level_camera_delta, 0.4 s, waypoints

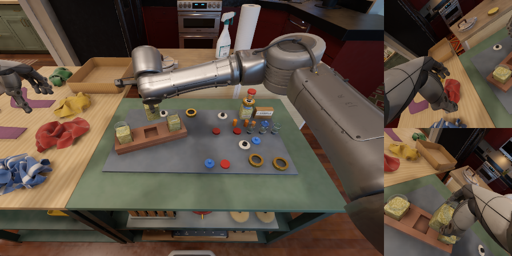R -166 394 512, 0 100 -1, -30 1 95, 53, tips 13 15 134, 25 83 135, 6 84 135, -11 84 131. L -478 294 410, -1 100 0, 10 0 -100, 78, tips 11 -4 134, 25 -97 136, 7 -98 135, -11 -98 131. Base. Head 0 46. Camera 600, 0 72 69, 100 0 0

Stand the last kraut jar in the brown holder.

R476565489500495501486t500523496i499487498m499493499r500497500 L501500500500500500499t500499500i500500500m500500500r500500500 B500501500 E503500
